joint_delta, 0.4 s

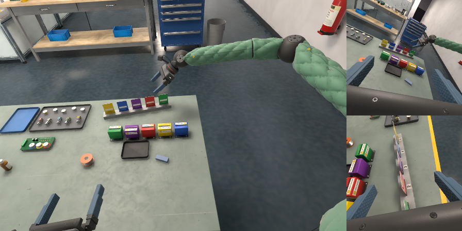R joints 99 43 -109 73 -49 36 -39, 1048 -260 150, 48 60 -64, 76 -65 -4, 110. L joints 26 44 11 121 -88 67 -4, 709 368 340, 62 -76 -17, -73 -65 22, 110. Torso joints 567. Camera 383 381 791, 47 -55 -69, -79 -61 -5

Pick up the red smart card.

R460467501483489458502443
